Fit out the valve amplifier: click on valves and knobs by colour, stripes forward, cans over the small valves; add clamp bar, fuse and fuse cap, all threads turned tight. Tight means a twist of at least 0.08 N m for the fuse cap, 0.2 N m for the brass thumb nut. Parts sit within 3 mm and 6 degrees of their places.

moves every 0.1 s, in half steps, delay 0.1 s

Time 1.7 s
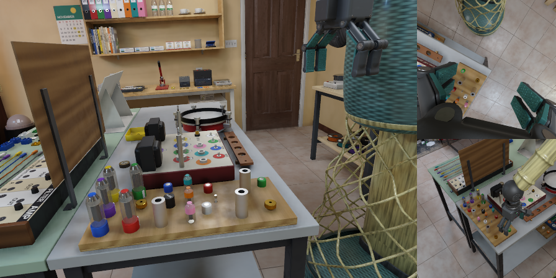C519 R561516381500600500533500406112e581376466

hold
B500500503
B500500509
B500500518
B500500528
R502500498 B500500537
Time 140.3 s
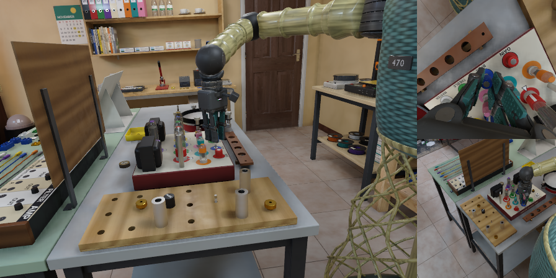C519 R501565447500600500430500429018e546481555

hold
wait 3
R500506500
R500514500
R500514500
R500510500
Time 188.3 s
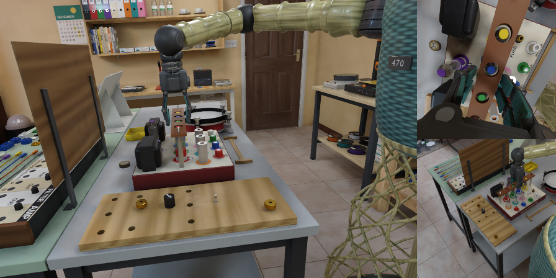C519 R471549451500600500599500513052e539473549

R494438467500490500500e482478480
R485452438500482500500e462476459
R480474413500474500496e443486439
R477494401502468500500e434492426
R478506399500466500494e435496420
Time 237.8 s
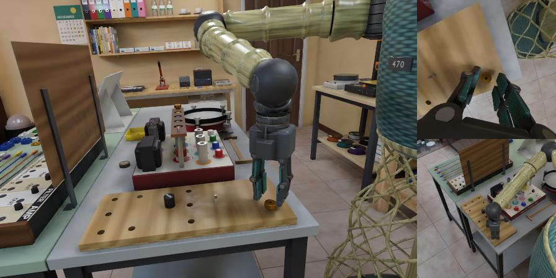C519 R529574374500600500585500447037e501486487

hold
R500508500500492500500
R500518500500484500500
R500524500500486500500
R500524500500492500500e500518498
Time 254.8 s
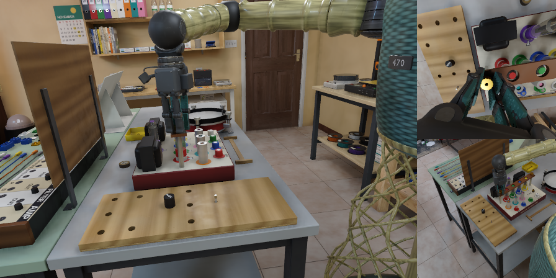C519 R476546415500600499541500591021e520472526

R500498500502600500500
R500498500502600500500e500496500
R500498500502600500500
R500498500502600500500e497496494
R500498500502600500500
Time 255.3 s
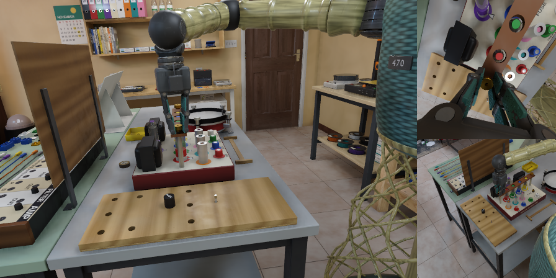C519 R476546415500600499598500520021e520471526

R500498500502598500500e500496500
R500498500502600500500
R500498500502600500500e498494496
R500498500502600500500e500496500
R500498500502600500500
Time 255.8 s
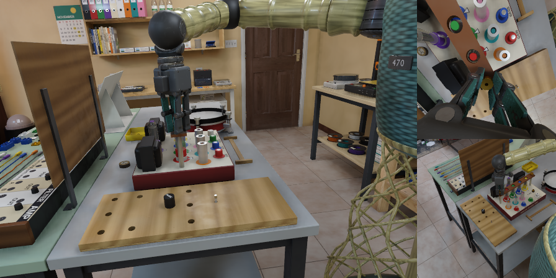C519 R476546415500600500574500433021e520470526

R500498500502600500500e498492496
R500498500502600500500e500498500
R500498500502598500500
R500498500502600500500e498492496
R500498500502600500500
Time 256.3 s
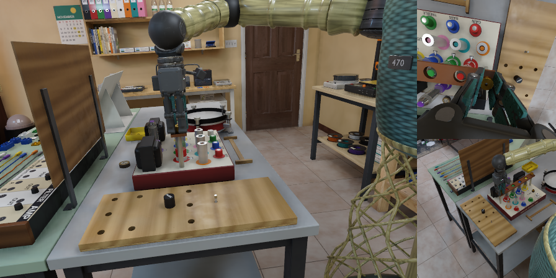C519 R476546415500600499489499401021e520468526

R500498500502600500500e498494496
R500498500502600500500
R500498500502600500500e498494496
R500498500502598500500
R500498500502596500500e498494496
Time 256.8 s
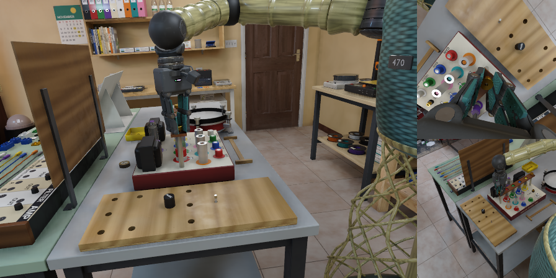C519 R476546415500600500413500451021e520466525

R500498500502566500500
R500498500500526500500
hold
hold
R500496500500500500512
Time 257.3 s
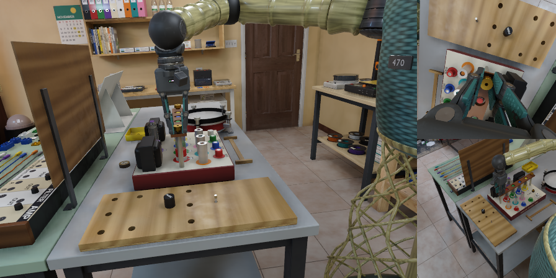C519 R476546415500600500401500488021e520465525

hold
R500498498
hold
R500502498500484500500
R500500500500446500500e498506498
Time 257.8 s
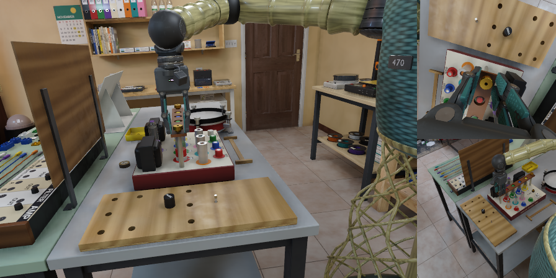C519 R476545415500600500401500487033e520465525

R502498500500414500500e500510502
R502500500500402500500
R500500498500400500500e500508502
R500500498500400500500
R500500500500400498500e500508502
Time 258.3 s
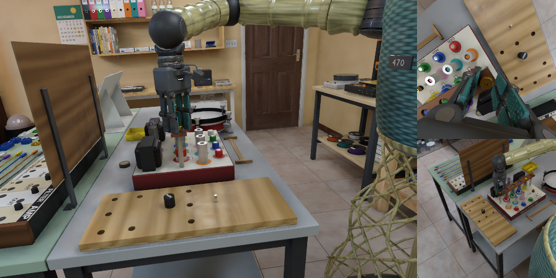C519 R476545415500600500442500418033e520467525

R500500500500400498500
R500500498500400500500e500508502
R500498498500400500500
R502500500500400500500e500510502
R500500500498400500500
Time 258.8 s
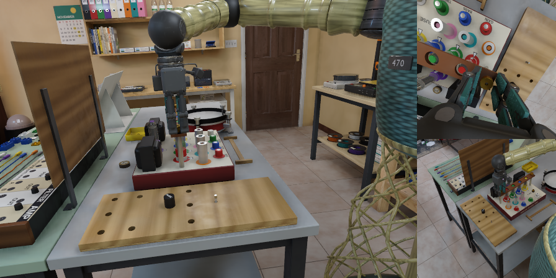C519 R476545415500600500532500405033e520468525

R500500500498400500500e500508500
R500498498500402500500
R502500498500400500500e498508498
R500498498500400500500
R500500500500402500500e500510502
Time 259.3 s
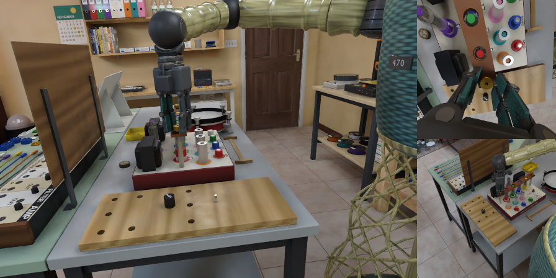C519 R476546415500600500596500471033e520470526

R500500500500402500500
R502502500500400498500e498506498
R500500498500400498500
R500500498498400500500e500506500
R500498500498400500500e502512504
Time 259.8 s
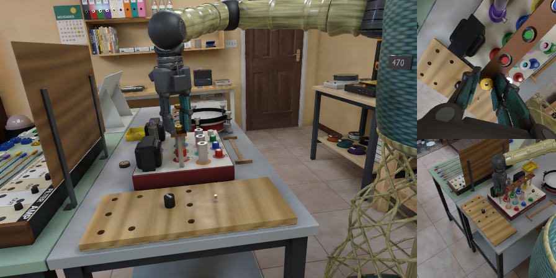C519 R476546414500600500580500560033e520471526

R502500500500400500500
R500498500500402500500e500502500
R500498498500402500500
R500500500500402500500e502506504
R500498500498400500500
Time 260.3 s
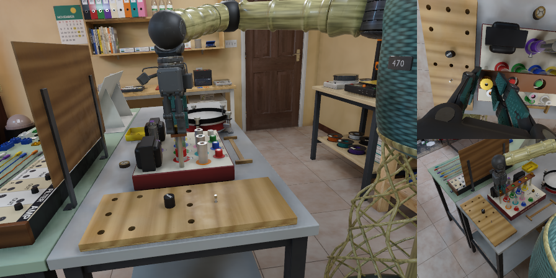C519 R476545415500600500498500600033e520472526

R500500500498400498500e502508504
R500500498500402500500
R502500498500432500500e500502500
R502500498500470500500
R500500500
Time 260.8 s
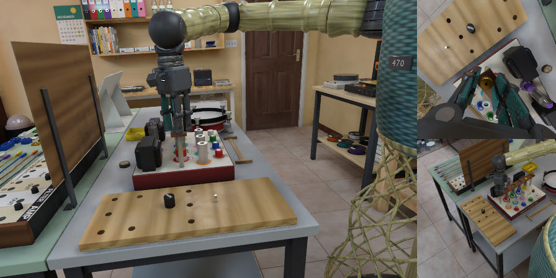C519 R476545415500600500428500570033e520473526

R500500500500500500483
hold
hold
hold
R500500500500502500500
R500500500500532500494e500500500
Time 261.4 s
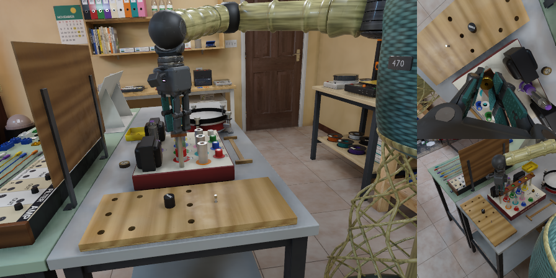C519 R476546415500600500427500569022e520473526

R500500500502572500500e498500498
R500500500502592500500
R500500500502598500500e500496500
R500500500502600500500
R500500500502598500500e500496500
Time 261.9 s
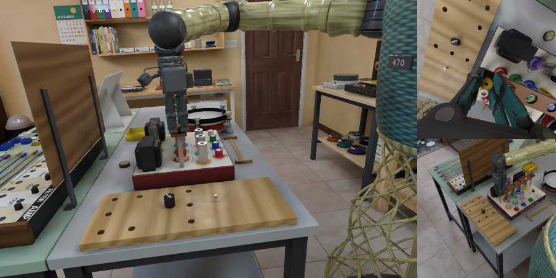C519 R476546415500600500483500598022e520473526

R500500500502600500500e500498500
R500498500502600500500e500498500
R500498500502600500500
R500498500502600500500e500494500
R500498500502600500500
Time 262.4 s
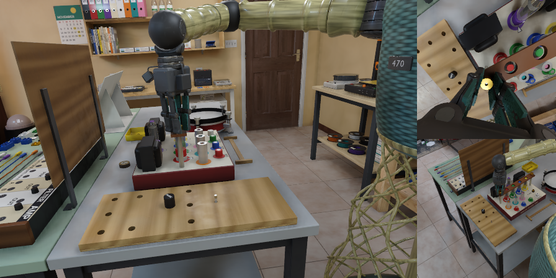C519 R476546415500600499569500572022e520471526

R500498500502600500500e497496494
R500498500502600500500
R500498500502600500500e500496500
R500498500502600500500
R500498500502598500500e500496500
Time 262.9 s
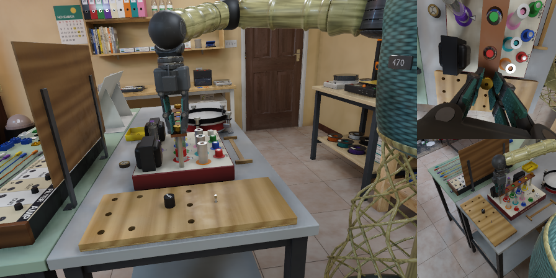C519 R476546415500600500599500486022e520470526

R500498500502600500500
R500498500502600500500e498492496
R500498500502600500500e500496500
R500498500502598500500e498494496
R500498500502598500500e498494496
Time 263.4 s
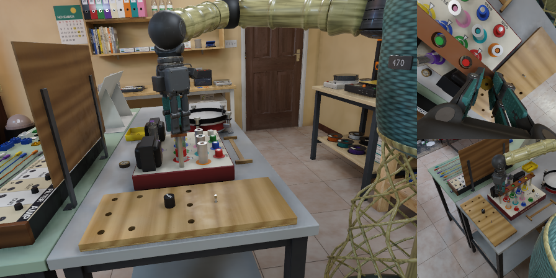C519 R476546415500600499547499412021e520469526

R500498500502600500500
R500498500502600500500e498492496
R500498500502600500500e498496496
R500498500502600500500e498494496
R500498500502600500500e498492496
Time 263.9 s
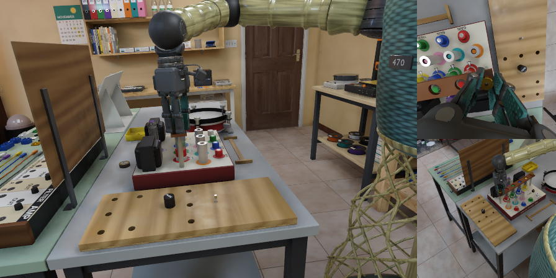C519 R476546415500600499456499410021e520468526

R500498500502600500500e498492496
R500498500502600500500
R500498500502590500500e498494496
R500498500502554500500
hold
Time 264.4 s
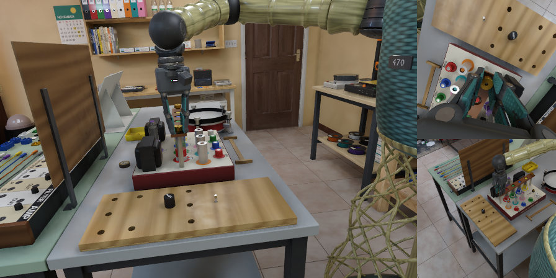C519 R476546415500600500402500480021e520466525

hold
R500496500500500500512
hold
hold
hold
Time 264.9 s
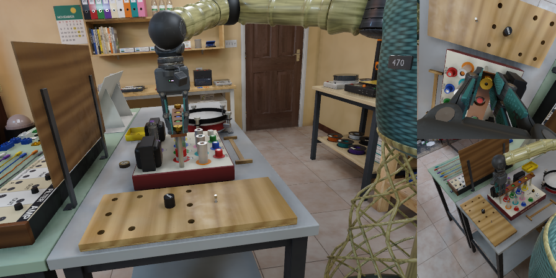C519 R476546415500600500401500488034e520466525

hold
R500502498500474500500
R500500498500432500500e498504498
R500500498500408500500
R500500500500402500500e500510502
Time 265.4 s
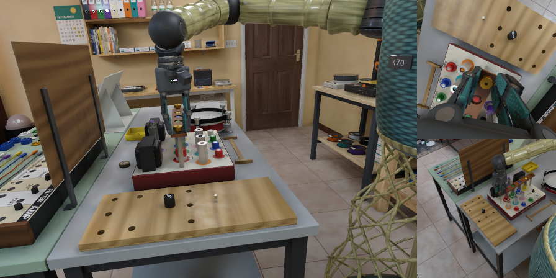C519 R476545415500600500406500465034e520466525

R500500500500400500500
R502500500500400498500e500508502
R502500498500400498500
R500500498500400500500e500508502
R500498498500400500500
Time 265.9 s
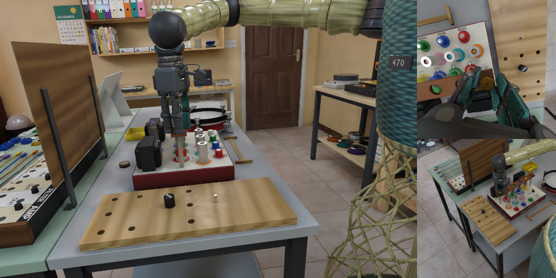C519 R476546415500600500473500404034e520467525

R500500500500402500500e500510502
R500500500498400500500
R500500500500400498500e500508502
R500498500500402500500
R500500498500400500500e500508502
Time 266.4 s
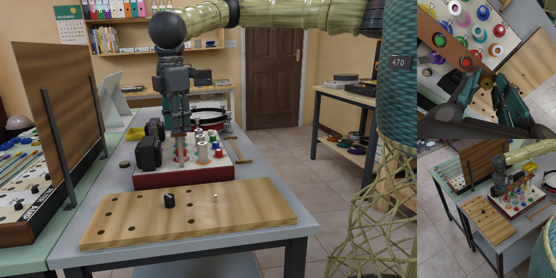C519 R476545415500600500562500422034e520469526

R500500498500400500500
R502500498500400500500e500504500
R500498498498402500500e500508500
R500500500498402498500e502510504
R500500500500402498500
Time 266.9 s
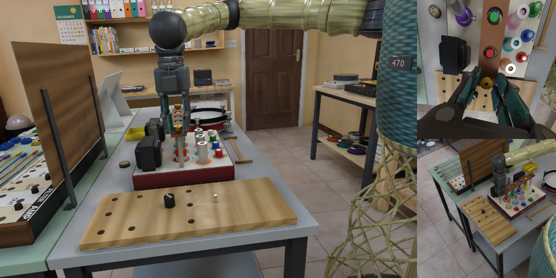C519 R476545414500600500600500505034e520471526

R502500500500400500500e500502500
R500498498500400500500e500508502
R502500500500400500500
R500500500500400500500e502506504
R500498498498400500500
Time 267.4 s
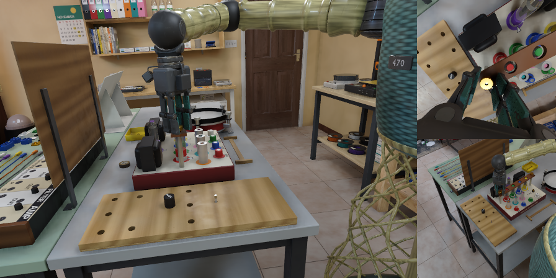C519 R476546415500600500555500583034e520472526

R500500498498400500500e500504500
R500498500500402500500e498506498
R502500500500402500500
R500500500500400500500e500504500
R500500500500406500500
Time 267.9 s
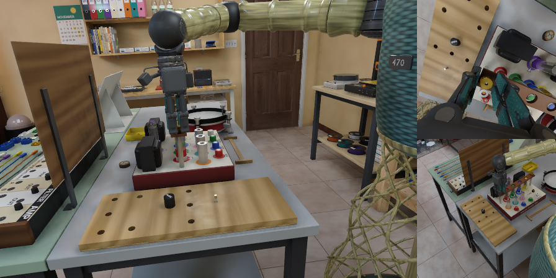C519 R476545415500600500465500594034e520473526

R500500498500442498500e500506502
hold
R500500500500498500500
R500500500500500500483
hold
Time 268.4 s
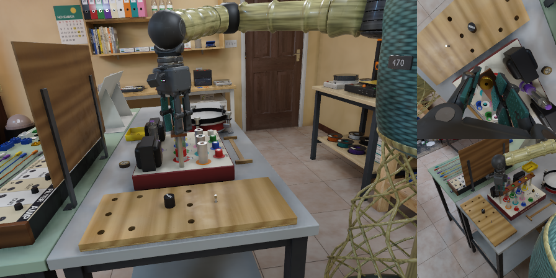C519 R476545415500600500428500569034e520474526

hold
hold
R500500500500508500500
R500500500500542502493
R500500500500580502504e502498502
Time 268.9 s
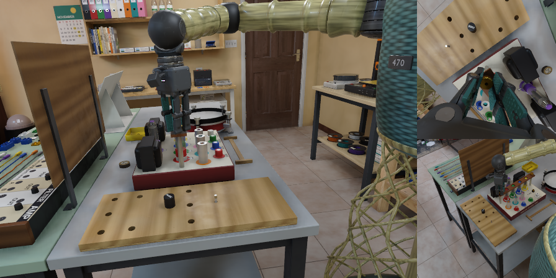C519 R476545415500600500429500571022e520474526

R500500500500596500500
R500500500502598500500e498498498
R500500500502600500500
R500500500502600500500e500498500
R500498500502600500500
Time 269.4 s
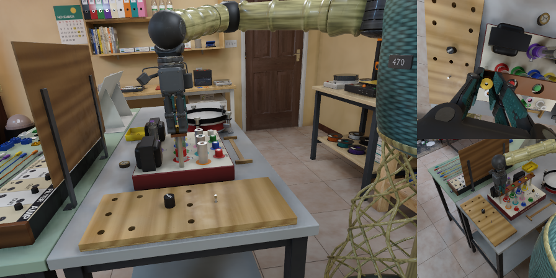C519 R476546415500600500507500600022e520472526

R500498500502600500500e500498500
R500498500502600500500
R500498500502598500500e500496500
R500498500502600500500
R500498500502600500500e498492496
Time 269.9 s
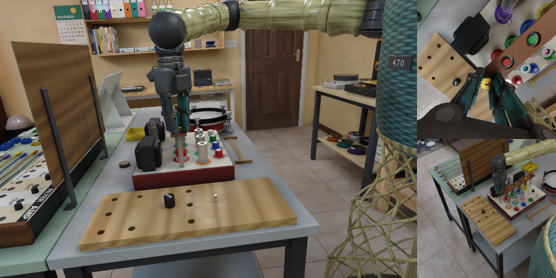C519 R476546415500600499585500553022e520472526

R500498500502600500500e500498500
R500498500502598500500
R500498500502600500500e500494500
R500498500502600500500
R500498500502600500500e500496500
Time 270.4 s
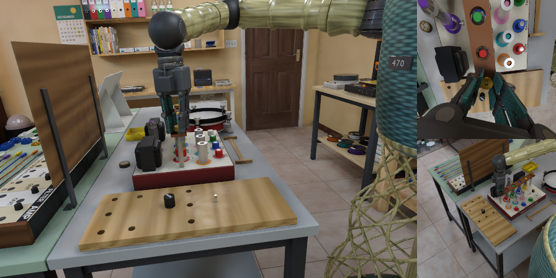C519 R476546415500600500593500463022e520470526

R500498500502600502500
R500498500502598502500e498494496
R500498500502600500500
R500498500502600500500e498494496
R500498500502598500500
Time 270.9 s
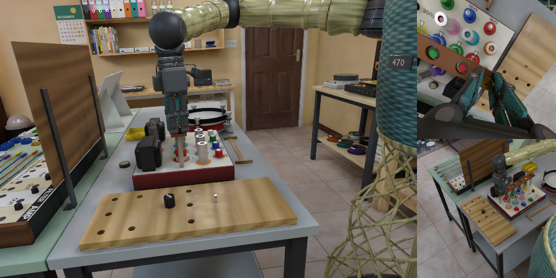C519 R476546415500600500524500403022e520468526

R500498500502600500500e498494496
R500498500502600500500e500496500
R500496500502600500500e498494496
R500496500502600500500
R500496500502600500500e500490498
